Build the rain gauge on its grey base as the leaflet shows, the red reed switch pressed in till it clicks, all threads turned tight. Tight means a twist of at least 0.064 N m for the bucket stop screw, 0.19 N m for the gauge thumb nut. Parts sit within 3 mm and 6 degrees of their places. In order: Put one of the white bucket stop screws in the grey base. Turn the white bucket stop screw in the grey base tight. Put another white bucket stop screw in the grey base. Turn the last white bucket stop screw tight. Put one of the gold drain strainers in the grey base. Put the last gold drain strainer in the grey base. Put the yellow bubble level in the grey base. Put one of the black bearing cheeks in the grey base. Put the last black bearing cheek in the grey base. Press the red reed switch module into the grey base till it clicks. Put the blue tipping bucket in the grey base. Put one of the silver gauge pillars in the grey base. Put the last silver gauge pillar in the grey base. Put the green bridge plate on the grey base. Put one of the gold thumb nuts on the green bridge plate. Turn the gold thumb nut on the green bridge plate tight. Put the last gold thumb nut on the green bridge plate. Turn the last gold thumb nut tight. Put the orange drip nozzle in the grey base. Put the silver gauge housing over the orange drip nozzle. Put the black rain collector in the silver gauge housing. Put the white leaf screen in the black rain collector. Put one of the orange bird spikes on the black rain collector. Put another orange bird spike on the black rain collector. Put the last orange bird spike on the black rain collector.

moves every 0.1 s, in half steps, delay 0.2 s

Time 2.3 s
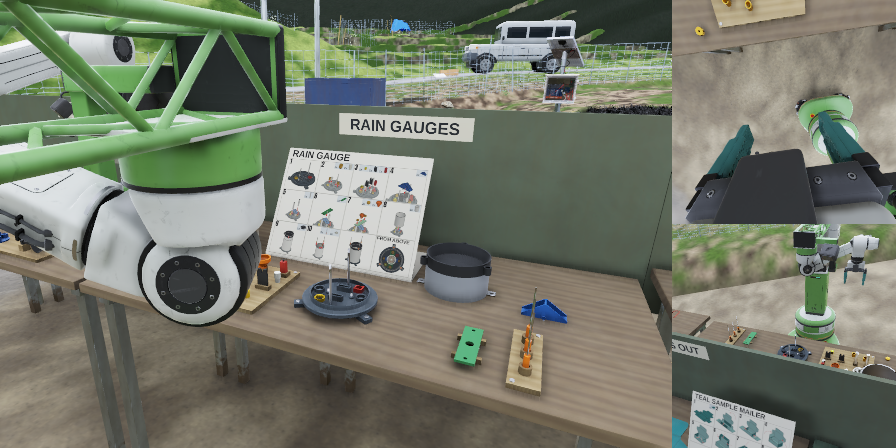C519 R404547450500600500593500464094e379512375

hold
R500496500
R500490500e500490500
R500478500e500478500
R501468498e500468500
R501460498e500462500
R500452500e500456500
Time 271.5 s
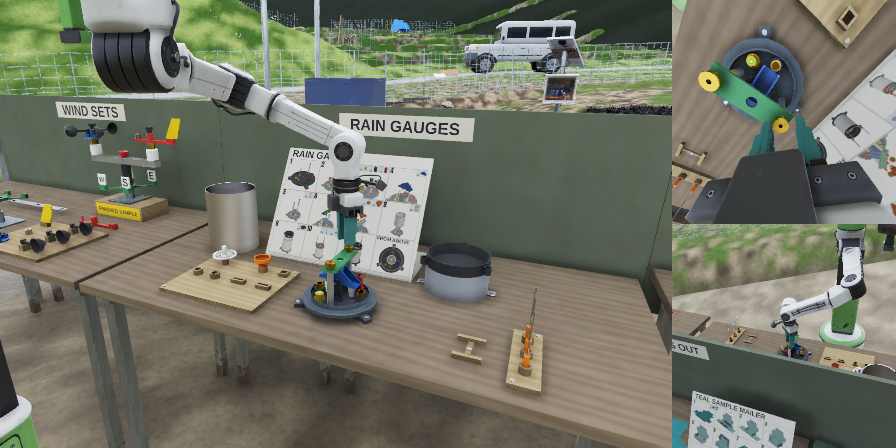C519 R505599515500600500460500592033e434507539

R398516548500444500500e395502502
R388518551500438500500e387498496
R384520554499436502500e384500488
R384520554499436502500e384504479
R384518554500438500500e387502472
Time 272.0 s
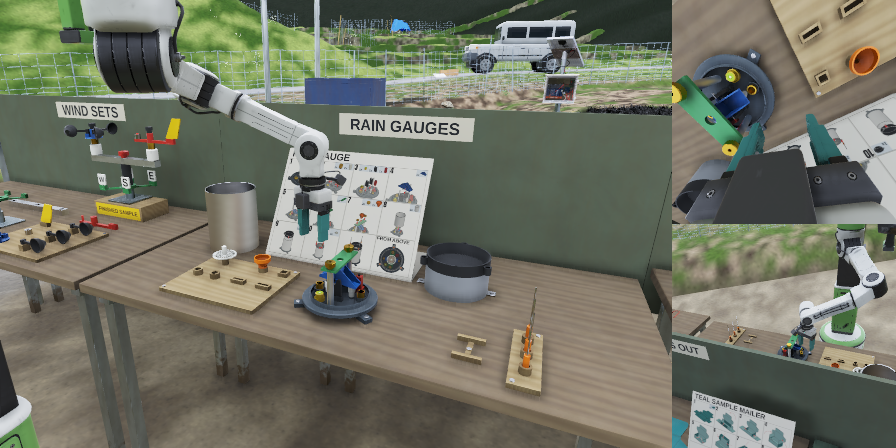C519 R482602526500600500424500565062e409506540

R395520550500442500500
R409524544500450500500
R432536532500462500500
R458552520502476501500
R479554508501488503500
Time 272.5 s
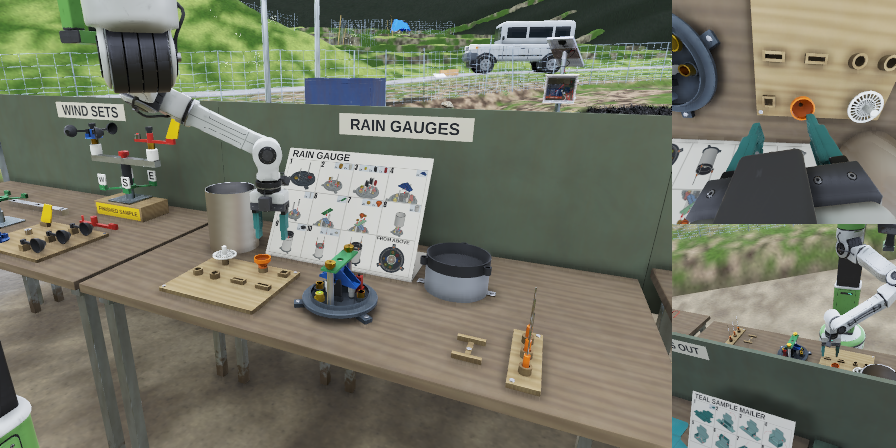C519 R453607540500600500401501515062e381508533

R492540503
R499524502500500500500
R500512500
hold
R500500500
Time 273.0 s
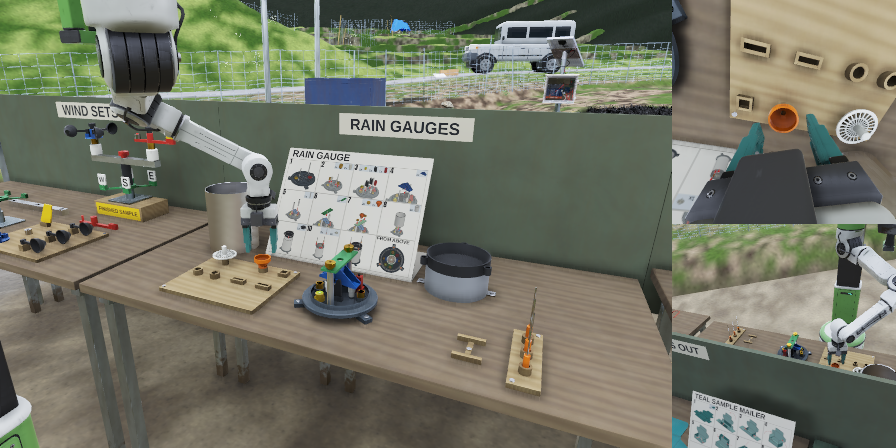C519 R447619543500600500400500503062e378516530

hold
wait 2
R503512499
R503524499e511514501
R503530499e511514501
R500526500500500500483
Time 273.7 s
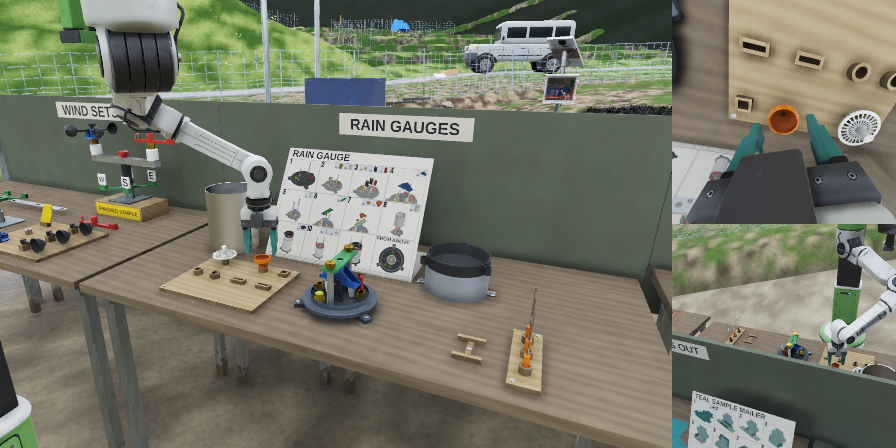C519 R447620543500600500400500503062e379517530

R500516500
hold
hold
hold
R500498500500500500496
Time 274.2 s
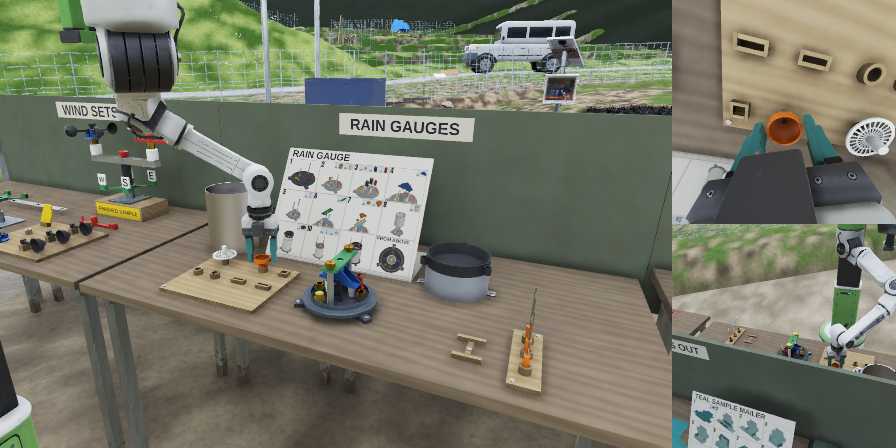C519 R447626543500600500400500503050e381520530

R500496500
R500484500
R503468499
R511460492
R524460482
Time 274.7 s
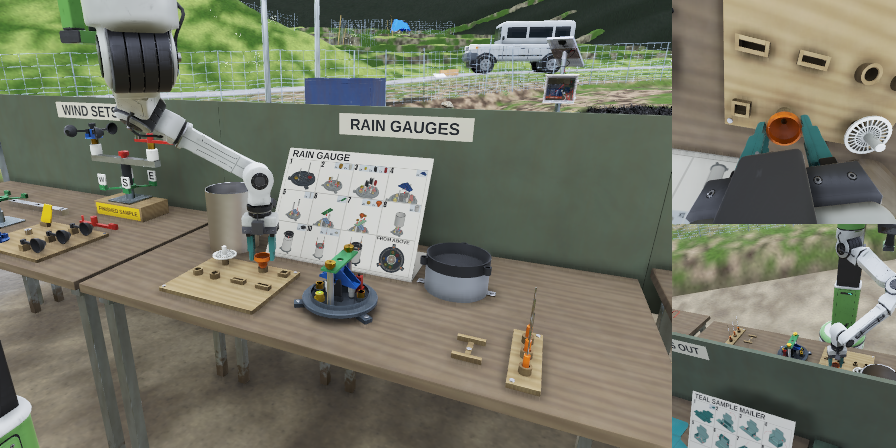C519 R447623543500600500400500503047e380519530

R544464467
R561466454
R578460441e559490525
R589454431e573490527
R598452427e586496524
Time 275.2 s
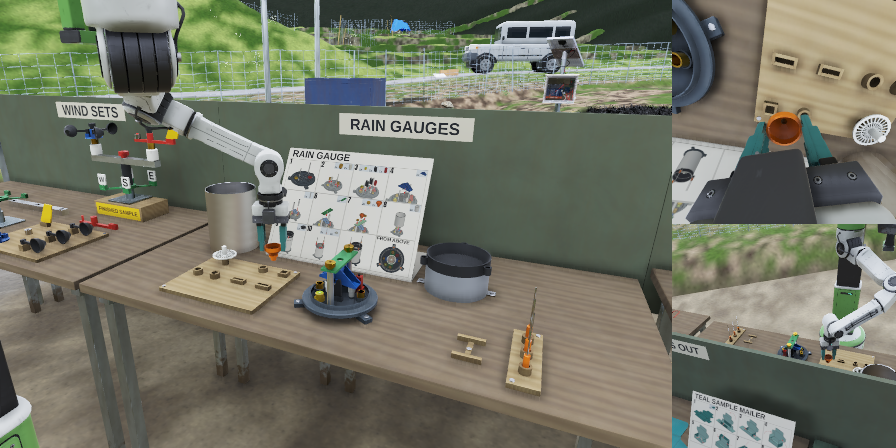C519 R458613535500600500400500503047e384515533

R599452425e592500521
R599452425e601500516
R596454426e603500511
R589456433e598498504
R578462441e589496499
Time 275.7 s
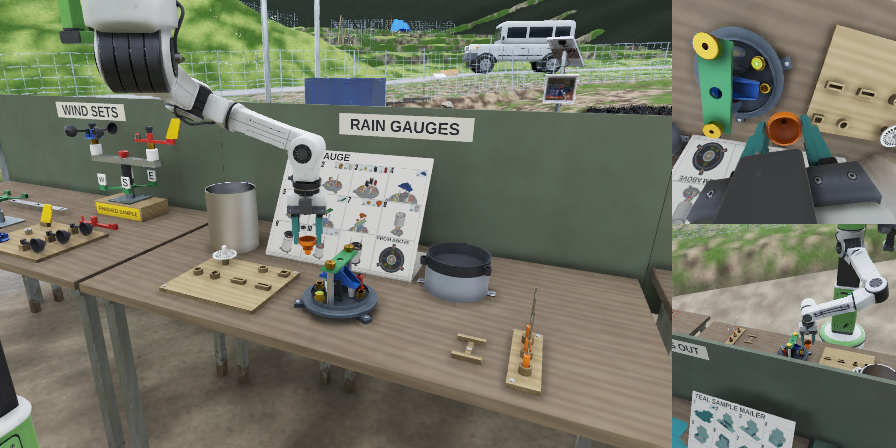C519 R484600515500600500400500503047e408513539

R561472454
R545482466
R525500481
R513518491
R505524498
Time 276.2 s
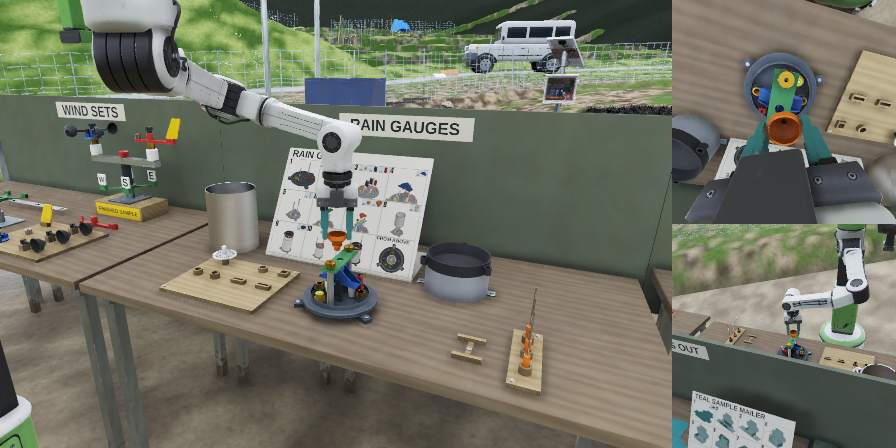C519 R501593502500600500400500503047e429513539

R500520500
R498512499
R500506500
R500502500
hold
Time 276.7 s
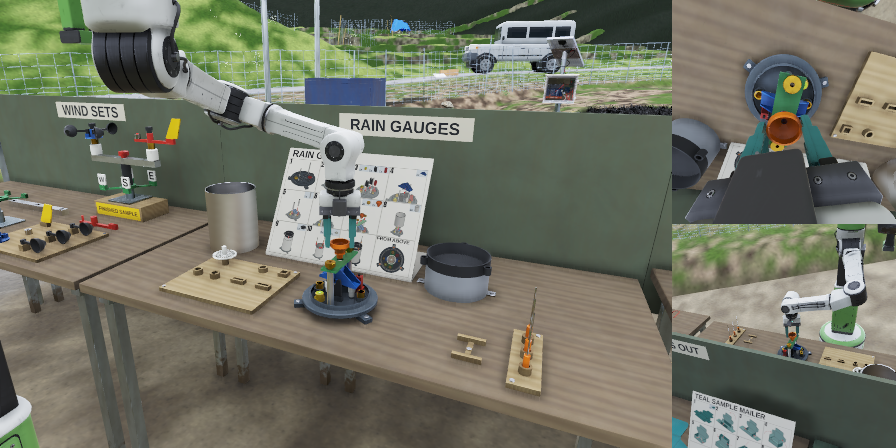C519 R502598502500600500400500503047e431516538

hold
R500502500
R500506500
R500508500
R500508500
R500508500
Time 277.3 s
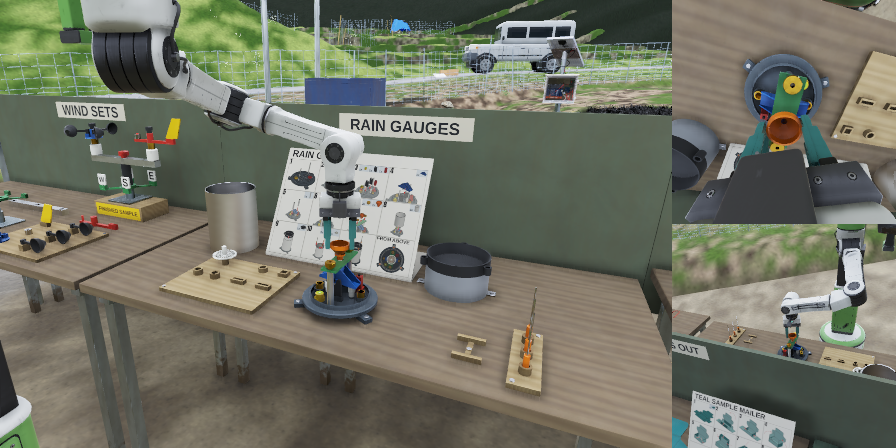C519 R502599502500600500400500503047e432517537

R500508500
R500508500
R501508498
R501506498
hold
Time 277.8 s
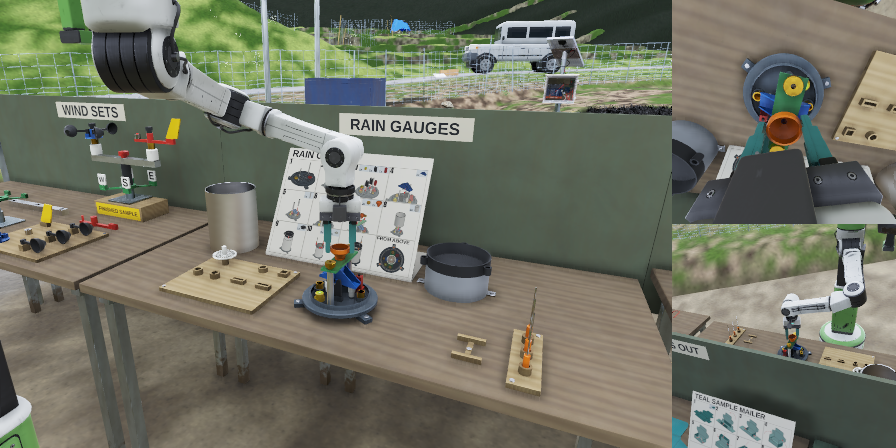C519 R502601502500600500400500503047e432518537

hold
R499502502500500500510
R499502502500500500508
hold
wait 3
R498490499
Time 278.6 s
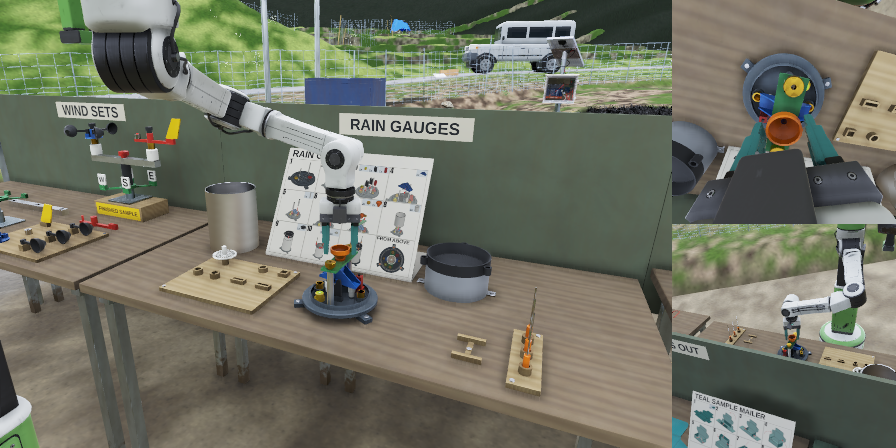C519 R502602502500600499400500503055e432519537

R498476499
R492464507500496500471
R478462519500492500500
R460468534500484500500e448470513
R439476551500476500500
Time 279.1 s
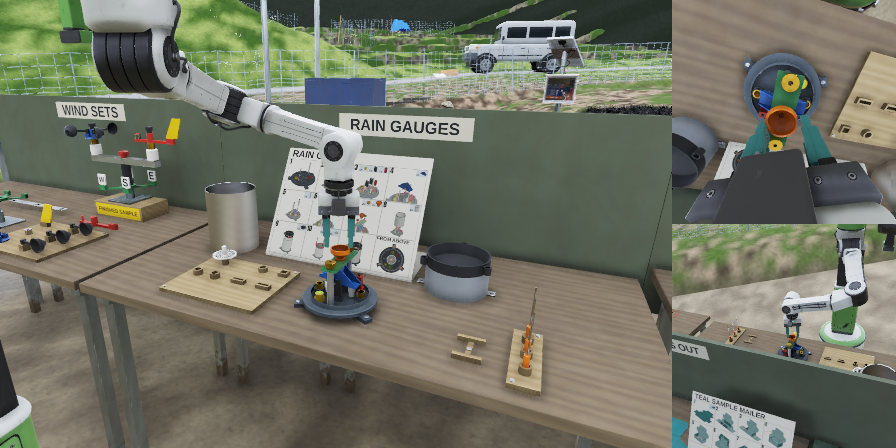C519 R501597503500600500400500501042e430517538

R423482566500470500500
R411484578500464500500
R405484581502462501500
R401482584502462501500e384474484
R402482582500462500500e394472477
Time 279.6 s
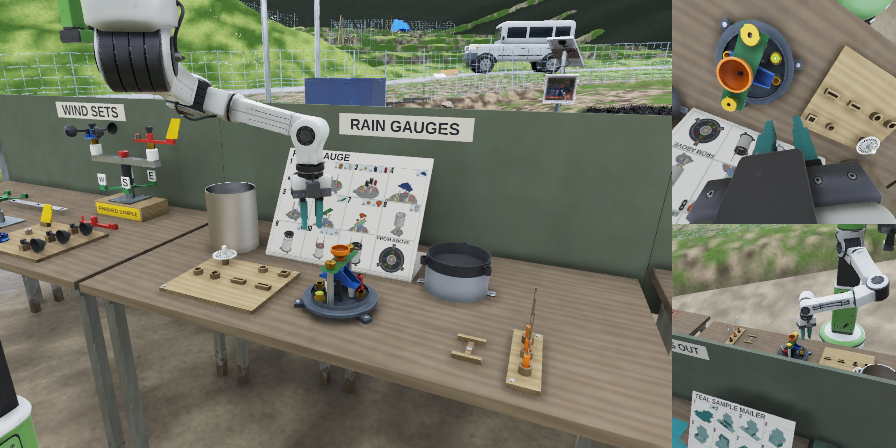C519 R482591519500600500403500475026e408511539

R402482582500460500500e399476471
R403484585500460500500e410480467
R403484585500462500500e416484463
R404482583500462500500e422512455
R402482582500462500500e429518454
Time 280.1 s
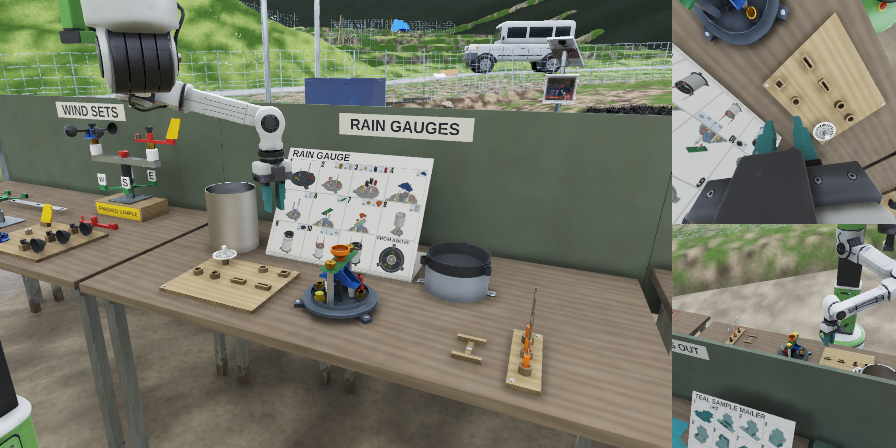C519 R455586542501600500419501442026e379504532

R402484582502462501500e443500462
R402482582502462501500e456488471
R404480583500462500500e467496476
R407482582500462500500e472518474
R418486572502466501500
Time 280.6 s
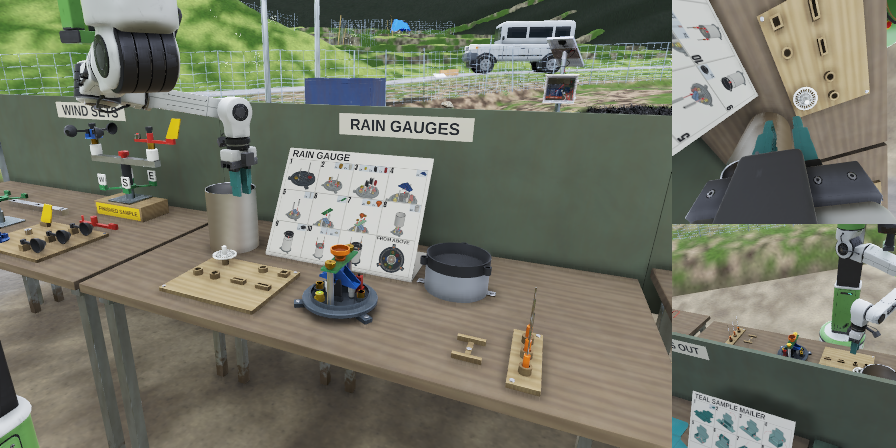C519 R429581565501600501445501417026e361505522

R428488559502472501500
R446494545502478501500
R463506531500484500500
R481516518500492500500
R494522508
